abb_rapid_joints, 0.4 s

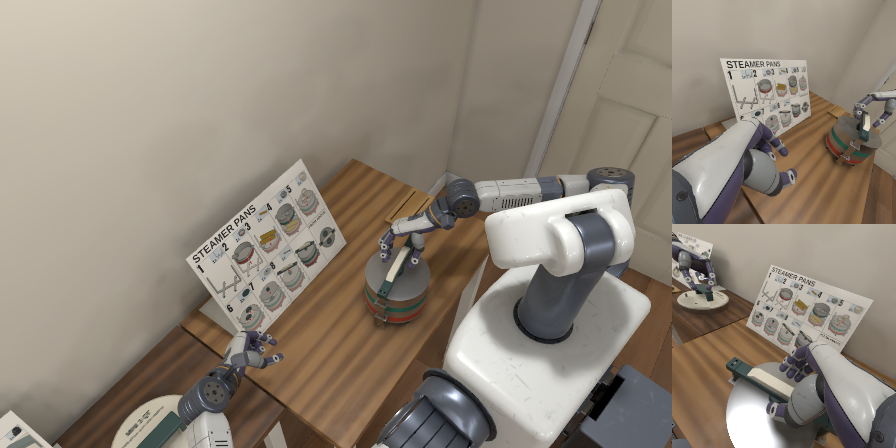R joints 26 68 -46 122 74 -40 22, 439 -177 180, -14 42 -90, 89 45 7, 48, tips 16 15 124, 21 79 126, 3 76 125, -13 76 122, -28 77 111. L joints 11 59 -22 108 105 -49 6, 461 203 202, -26 -72 -64, -94 34 0, 11, tips 15 -29 124, 15 -65 125, 7 -43 74, -10 -41 66, -22 -39 60. Torso joints 851. Base. Camera -30 459 1233, 48 -44 -76, -70 -71 -3
T_ROB_R: MoveAbsJ [26.0,67.6,-45.5,121.9,73.7,-39.6,22.2], vmax, fine, tool0;
T_ROB_R: g_MoveTo 47.6;
T_ROB_R: Set_thumb [16.3,14.9,124.3];
T_ROB_R: Set_index [21.0,79.0,126.0];
T_ROB_R: Set_middle [3.3,76.0,125.4];
T_ROB_R: Set_ring [-12.8,76.2,122.4];
T_ROB_R: Set_little [-28.2,77.1,110.5];
T_ROB_L: MoveAbsJ [10.9,59.4,-21.8,107.7,104.8,-49.3,6.3], vmax, fine, tool0;
T_ROB_L: g_MoveTo 10.6;
T_ROB_L: Set_thumb [15.1,-28.6,124.5];
T_ROB_L: Set_index [15.0,-65.2,125.0];
T_ROB_L: Set_middle [6.6,-43.3,73.9];
T_ROB_L: Set_ring [-9.8,-40.5,65.7];
T_ROB_L: Set_little [-21.7,-39.1,59.6];
Set_torso [851.3];
Set_base [0.0,0.0,0.0];

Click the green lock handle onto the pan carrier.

T_ROB_R: MoveAbsJ [27.6,70.1,-43.8,124.1,76.8,-41.4,22.9], vmax, fine, tool0;
T_ROB_R: g_MoveTo 96.0;
T_ROB_R: Set_thumb [15.6,-12.0,123.0];
T_ROB_R: Set_index [21.0,105.6,123.8];
T_ROB_R: Set_middle [4.3,105.8,125.1];
T_ROB_R: Set_ring [-12.4,106.0,121.7];
T_ROB_R: Set_little [-27.9,104.1,102.6];
T_ROB_L: MoveAbsJ [10.9,59.4,-21.8,107.7,104.8,-49.2,6.3], vmax, fine, tool0;
T_ROB_L: g_MoveTo 10.8;
T_ROB_L: Set_thumb [15.0,-28.7,124.5];
T_ROB_L: Set_index [14.6,-65.1,124.9];
T_ROB_L: Set_middle [6.4,-43.2,73.2];
T_ROB_L: Set_ring [-9.9,-40.6,65.8];
T_ROB_L: Set_little [-21.5,-39.0,59.5];
Set_base [0.0,0.2,0.0];
